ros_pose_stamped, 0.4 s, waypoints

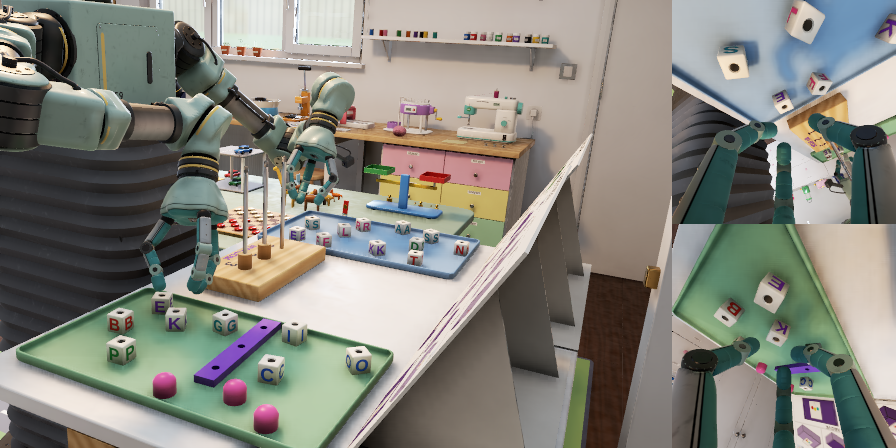R 458 -299 68, 23 -44 -87, 90 45 1, 34, tips 0 -40 147, 15 9 147, -15 9 147. L 398 159 95, -3 -50 -87, 100 -5 0, 34, tips 0 40 147, 15 -9 147, -15 -9 147. Base. Camera 959 -946 395, -38 88 -28, 91 41 5
right_pose: {position: {x: 0.4584, y: -0.2987, z: 0.0681}, orientation: {x: 0.509, y: 0.821, z: -0.134, w: 0.221}}
right_gripper: {position: 0.0338}
right_thumb: {thumb_x: 0.0000, thumb_y: -0.0396, thumb_z: 0.1466}
right_index: {index_x: 0.0153, index_y: 0.0087, index_z: 0.1466}
right_middle: {middle_x: -0.0153, middle_y: 0.0087, middle_z: 0.1466}
left_pose: {position: {x: 0.3976, y: 0.1586, z: 0.0952}, orientation: {x: 0.700, y: 0.666, z: -0.188, w: 0.178}}
left_gripper: {position: 0.0335}
left_thumb: {thumb_x: 0.0000, thumb_y: 0.0396, thumb_z: 0.1465}
left_index: {index_x: 0.0149, index_y: -0.0087, index_z: 0.1467}
left_middle: {middle_x: -0.0149, middle_y: -0.0087, middle_z: 0.1467}
base: {forward: 0.0000, left: 0.0000, turn_left: 0.000}

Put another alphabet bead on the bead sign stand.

right_pose: {position: {x: 0.4582, y: -0.2989, z: 0.0683}, orientation: {x: 0.509, y: 0.821, z: -0.134, w: 0.221}}
right_thumb: {thumb_x: 0.0000, thumb_y: -0.0397, thumb_z: 0.1466}
right_index: {index_x: 0.0150, index_y: 0.0084, index_z: 0.1464}
right_middle: {middle_x: -0.0151, middle_y: 0.0084, middle_z: 0.1464}
left_pose: {position: {x: 0.3891, y: 0.1385, z: 0.0280}, orientation: {x: 0.732, y: 0.631, z: -0.194, w: 0.170}}
left_gripper: {position: 0.0334}
left_thumb: {thumb_x: 0.0000, thumb_y: 0.0397, thumb_z: 0.1465}
left_index: {index_x: 0.0151, index_y: -0.0090, index_z: 0.1463}
left_middle: {middle_x: -0.0151, middle_y: -0.0089, middle_z: 0.1463}
base: {forward: 0.0001, left: 0.0000, turn_left: 0.000}
